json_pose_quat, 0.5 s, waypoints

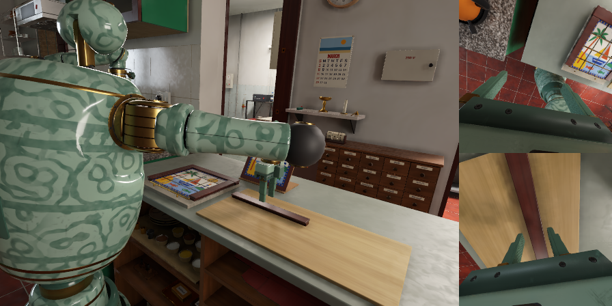R 479 -356 58, 0 0 -100, 99 -12 0, 47. L 400 304 294, 0 0 -100, 0 -100 0, 110. Base. Camera -278 -662 413, 82 50 -26, 53 -84 6
{"right": {"position": [0.479, -0.356, 0.058], "rotation": [0.000, -0.749, -0.663, -0.001], "gripper": 0.047}, "left": {"position": [0.400, 0.304, 0.294], "rotation": [0.000, 1.000, 0.001, 0.000], "gripper": 0.110}, "base": [0.000, 0.000, 0.000]}

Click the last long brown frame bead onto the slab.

{"right": {"position": [0.479, -0.362, 0.032], "rotation": [-0.001, -0.749, -0.663, 0.000]}}
